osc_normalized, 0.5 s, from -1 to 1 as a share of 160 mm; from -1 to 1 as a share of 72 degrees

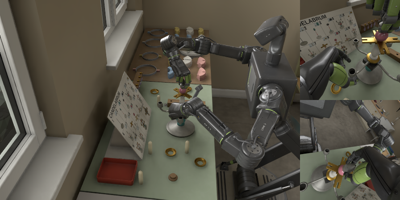R 446 58 291, 0 0 -100, -67 74 0, 22, tips 16 28 124, 24 65 125, 6 64 125, -10 43 56, -22 42 51. L 447 176 191, -17 -49 -85, -94 34 -1, 32, tips 15 -14 124, 15 -78 125, 6 -44 74, -10 -40 66, -21 -39 59. Base. Camera 418 1376 1106, 12 -81 -57, -99 -14 -2

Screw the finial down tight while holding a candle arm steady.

[-0.001, -0.007, -0.002, -0.001, 0.001, -0.208, 0.86, 0.001, -0.013, 0.005, 0.000, 0.000, 0.000, 0.000, 0.000, 0.000, 0.000, 0.000, 0.000, 0.000, 0.000, 0.000, 0.003, -0.002, -0.113, 0.004, 0.005, -0.007, 0.49, -0.001, -0.026, 0.000, 0.000, 0.032, 0.000, 0.000, 0.000, 0.000, 0.000, 0.000, 0.000, 0.000, 0.000, 0.000, 0.000, 0.000, 0.000]
